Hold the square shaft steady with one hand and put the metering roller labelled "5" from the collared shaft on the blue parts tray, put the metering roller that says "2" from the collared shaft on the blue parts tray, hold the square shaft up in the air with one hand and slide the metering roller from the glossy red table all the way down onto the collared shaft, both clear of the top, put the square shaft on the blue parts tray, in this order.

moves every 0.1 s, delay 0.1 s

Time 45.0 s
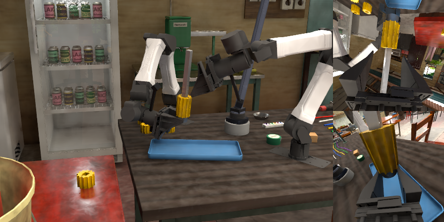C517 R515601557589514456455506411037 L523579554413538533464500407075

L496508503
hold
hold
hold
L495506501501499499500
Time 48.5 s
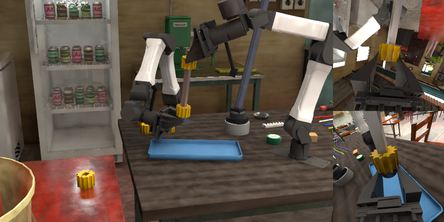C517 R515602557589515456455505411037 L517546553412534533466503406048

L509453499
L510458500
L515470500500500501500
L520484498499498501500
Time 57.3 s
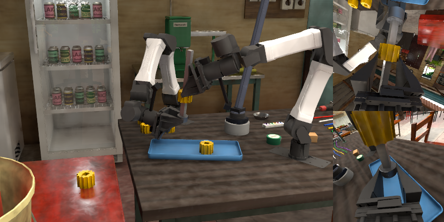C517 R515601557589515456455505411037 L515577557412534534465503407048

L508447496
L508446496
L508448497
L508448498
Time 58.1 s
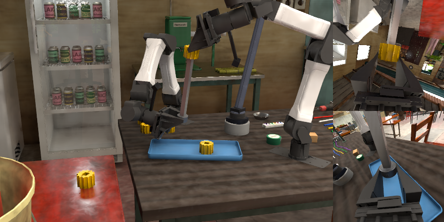C517 R515601557589515456455504411037 L519540552411532533466503406048

L516468504501501500500
L521480506501499499500
L524502506502496495500
L525522506502493492500
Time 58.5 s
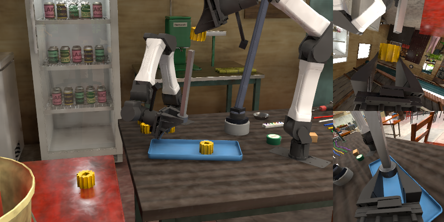C517 R515601557589515456455504411037 L525527553411533533466503406048

L524533507501492492500
L520538506500491495500
L513544505500490496500
L509552504499490496500
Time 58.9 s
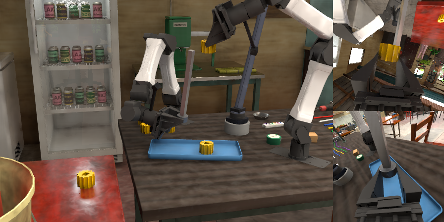C517 R515601557589515456455504411037 L533540555413543525476508403048

L509556504499491496500
L511558504499492496500
L512556502499492497500
L513555501498492498500
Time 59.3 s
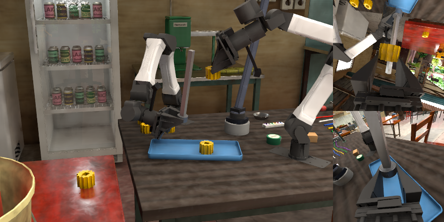C517 R515601557589515456455505411037 L538566557415551513490508401048

L514556500498492499500
L515556500498493499500
L515556498498493499500
L515553497497493500500
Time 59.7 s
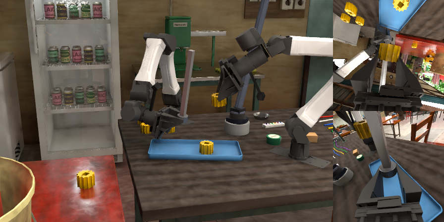C517 R515601557589515456455505411037 L544586557417555504499505400048

L513550496498494501500
L511546497498495501500
L506538497
L503528499
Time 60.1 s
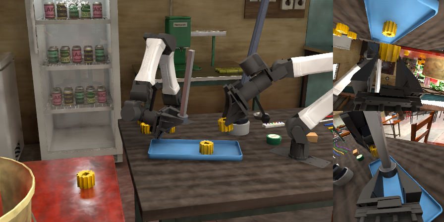C517 R515601557589515456455505411037 L550607555418558495506501400048

L500517499
L499509500
L498503500
hold
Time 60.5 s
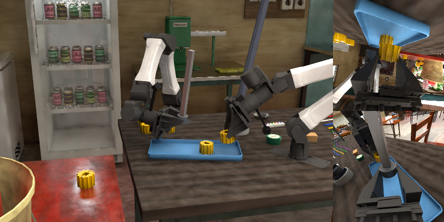C517 R515601557589515456455505411037 L551616555419558494507500400048

hold
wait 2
L497502499
L495505498499499503500
L494510498499499504500
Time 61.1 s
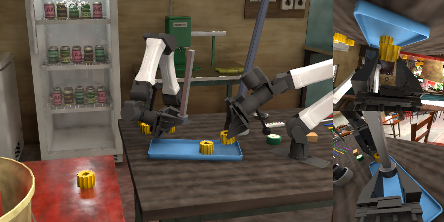C517 R515601557589515456455505411037 L551617555418557494507500400048

L493513497499499504500
L494515497499499503500
L495514497499499503500
L496512497
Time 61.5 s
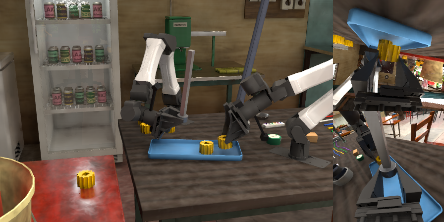C517 R515601557589515456455505411037 L549622555417555493508500400048

L497509497
L498505498
L498503498499500502518
hold
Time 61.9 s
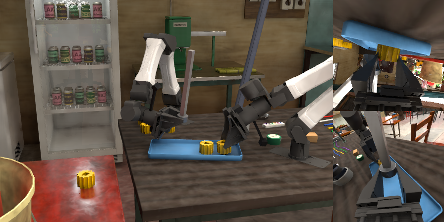C517 R515601557589515456455505411037 L549625554416554493508500400048

hold
hold
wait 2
L500493500500500499500
L500484500
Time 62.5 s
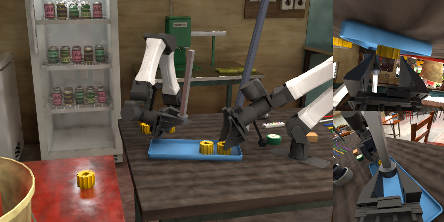C517 R515601557589515456455505411037 L548625554415552493508500400066

L498469497500499500500
L494458493500497502509
L489453485501494502500
L485457476501491500500
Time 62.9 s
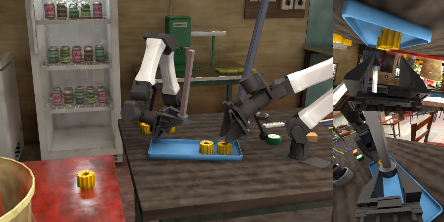C517 R515601557589515456455505411037 L548615553416554491510499401075

L481464466500488499500
L478471459500486498500
L477475454500485498500
L476475453500486498500
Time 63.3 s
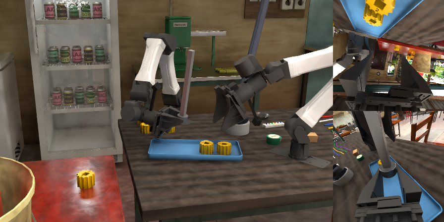C517 R515601557589515456455505411037 L541603541418554479525500403075

L472475458500490499500
L466476464500494499500
L457479473500499498500
L451481479500502497500
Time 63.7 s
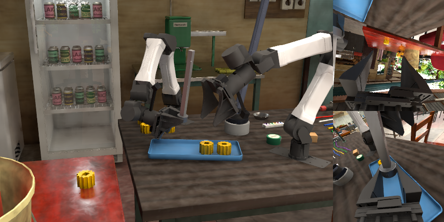C517 R515601557589515456455505411037 L530593525423554467540500408075

L447486482500504497500
L445490481501504497500
L444497480501504497500
L445503478501504497500
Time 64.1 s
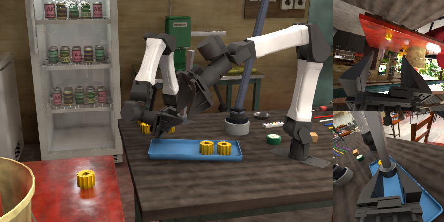C517 R515601557589515456455505411037 L509586517423556469537499407075

L444511477501505497500
L446517476501505497500
L449523475501505497500
L452528474501505497500
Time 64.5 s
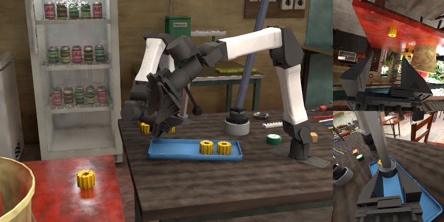C517 R515601557589515456455505411037 L487588509422557474532500405075

L454534473501504498500
L458539473501504498500
L463543474501505497500
L467544476501505497500
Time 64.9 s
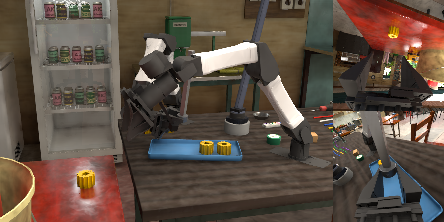C517 R515601557589515456455505411037 L468598499421557478527500404075

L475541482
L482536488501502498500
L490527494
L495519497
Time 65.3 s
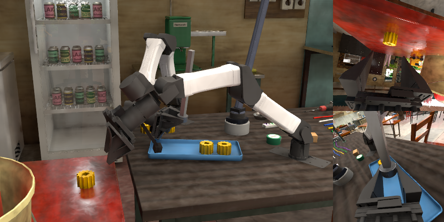C517 R515601557589515456455505411037 L456611492420557482523500403075

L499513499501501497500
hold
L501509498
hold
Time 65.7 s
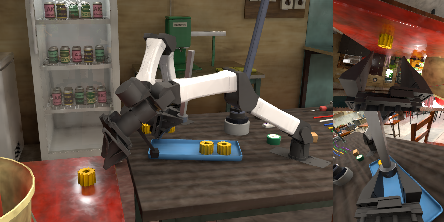C517 R515601557589515456455505411037 L455613491421558482523500403075

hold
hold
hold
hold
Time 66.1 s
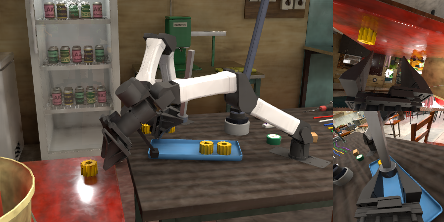C517 R515601557589515456455505411037 L455613491421558482523500403075

hold
L494508507500501500500
L486508516499501502500
L480511523498501502500
